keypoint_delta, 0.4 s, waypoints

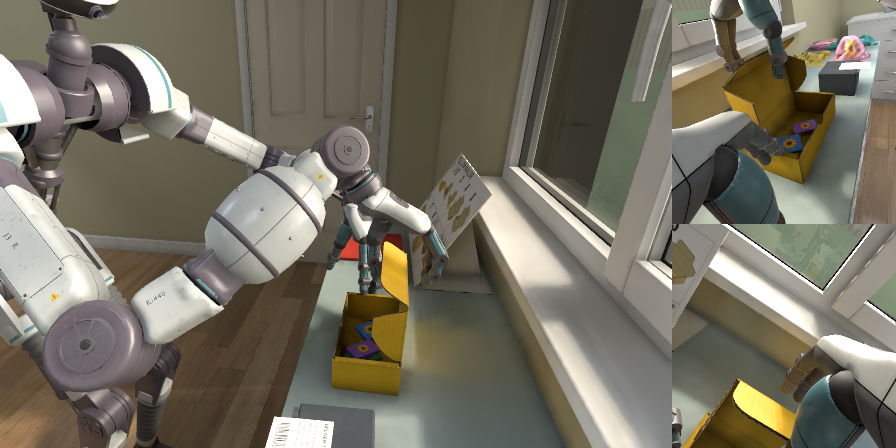R 127 368 657, 1 100 0, 99 -1 -15, 73, tips 21 12 154, 30 105 155, 6 105 155. L 34 472 818, -26 94 -23, -58 4 81, 119, tips 21 14 152, 31 -131 153, 6 -130 155. Base. Camera 1346, 1 39 92, 100 -1 0

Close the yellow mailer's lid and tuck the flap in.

R470509505504499498495499499t500500500i500498500m500499500 L502508497495494507495505507t500500500i496505501m500500500 B500500500
